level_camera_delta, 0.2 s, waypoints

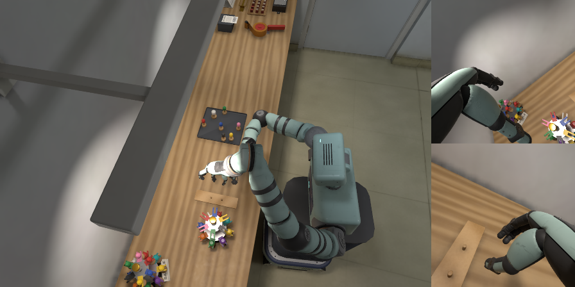R -61 1372 554, -15 94 -29, -90 -1 44, 37, tips 13 14 105, 18 64 105, 4 64 106. L -41 858 365, 0 100 0, 99 0 -11, 81, tips 13 10 103, 18 -89 104, 3 -90 105. Base. Camera 1498, -5 87 49, 100 6 0

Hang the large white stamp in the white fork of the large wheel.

R492500594499507500501t500500500i500500500m500500500 L500500500500500500500 B500500500
